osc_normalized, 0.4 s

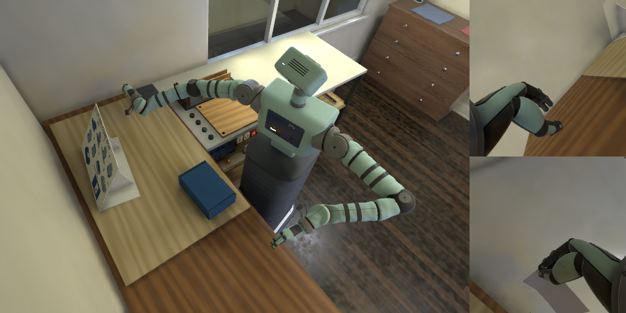R 312 -872 984, -19 -79 -59, -13 -57 81, 0, tips 12 35 104, 18 42 105, 3 45 105. L 483 261 1004, 47 -17 -87, -81 30 -50, 30, tips 13 -18 104, 18 -61 105, 3 -60 105. Base. Camera 947 311 2050, -52 -33 -79, -63 77 9

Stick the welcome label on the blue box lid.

[0.021, 0.004, 0.077, 0.000, 0.000, 0.000, 1.00, 0.000, 0.000, 0.000, 0.000, 0.000, 0.000, 0.000, 0.000, 0.000, -0.001, -0.001, 0.001, 0.000, 0.000, 0.000, 0.25, 0.000, 0.000, 0.000, 0.000, 0.000, 0.000, 0.000, 0.000, 0.000, 0.000, 0.000, 0.000]
